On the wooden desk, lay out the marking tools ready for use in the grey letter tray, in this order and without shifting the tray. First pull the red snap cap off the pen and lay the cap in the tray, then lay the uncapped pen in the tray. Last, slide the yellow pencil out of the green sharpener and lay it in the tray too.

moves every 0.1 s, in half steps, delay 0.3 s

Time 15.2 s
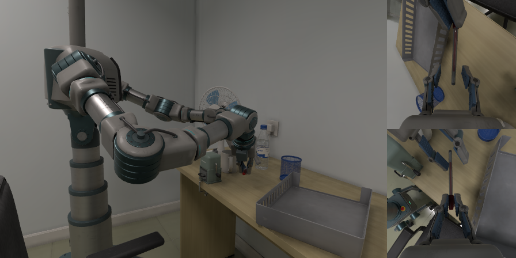C510 R545567439519584551593501463013e471533364 L555570462543577452425560529047e464526534

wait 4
R497496503
L496496501
hold
hold
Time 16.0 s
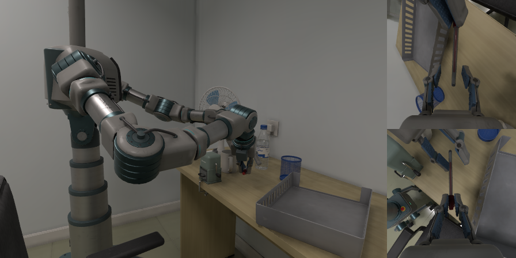C510 R545566439520584551593501463013e471533364 L555571463543577452425560529047e464526533

L495498503500500500490
L493500502500500500483
L491500504
hold
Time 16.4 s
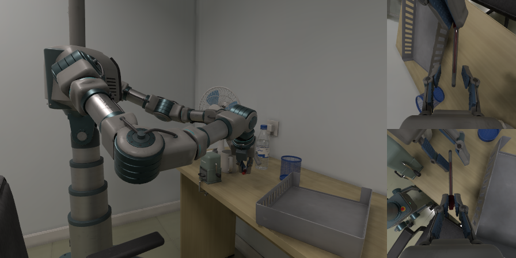C510 R545566439520584551593501463013e471533364 L555571462543577452425560529046e464526533

L495498503
hold
L496496501498500499470
hold
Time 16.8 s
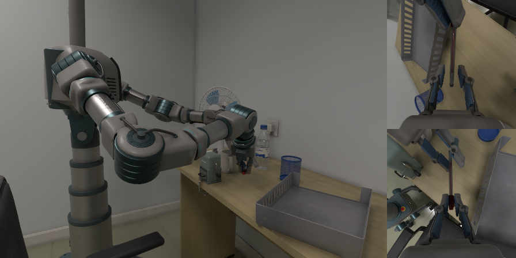C510 R545566439520584551593501463013e471533364 L554571463543577452425560529030e464527534

hold
hold
hold
hold
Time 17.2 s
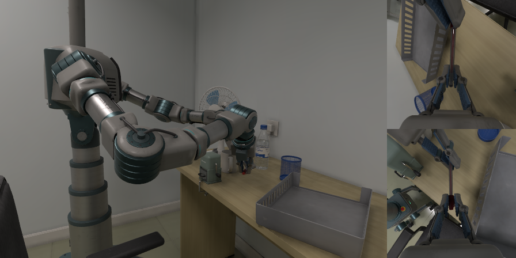C510 R545566439520584551593501463013e471533364 L554571463543576451425560529007e464527534

R496498499
R494498492
R490496483
R485496469 L498496506500500500500
R482496464 L497496503
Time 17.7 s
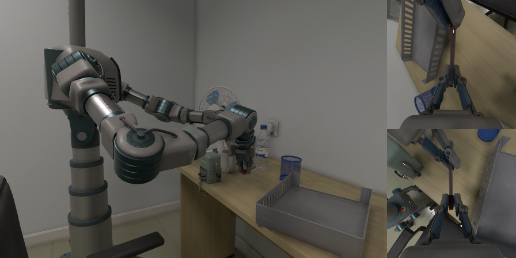C510 R545566439520584551593501463013e471533364 L554571463543576451425560529006e464527534

R484498467
R488498476
R491496485
R494496492
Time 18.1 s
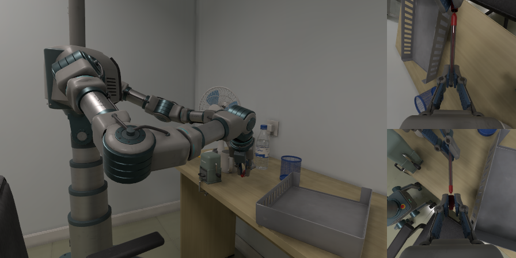C510 R542566433520584551593500463013e468531359 L554571463543576451425560529006e464527534

hold
hold
hold
R508496500500502500500
